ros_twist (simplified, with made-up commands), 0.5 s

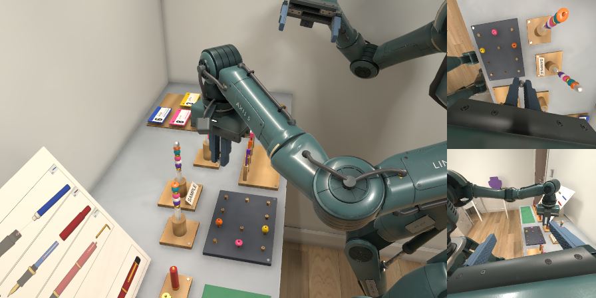R 420 -114 332, -3 96 -27, 99 7 15, 110. L 552 153 136, 0 0 -100, 96 -28 0, 12. Camera 400 700 593, 20 -77 -61, -96 -26 1

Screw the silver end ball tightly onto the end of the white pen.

right_twist: {linear: {x: 0.000, y: 0.000, z: 0.000}, angular: {x: 0.00, y: 0.00, z: 0.00}}
right_gripper: {position: 0.110}
left_twist: {linear: {x: 0.055, y: 0.092, z: 0.065}, angular: {x: 0.00, y: 0.00, z: 0.67}}
left_gripper: {position: 0.000}
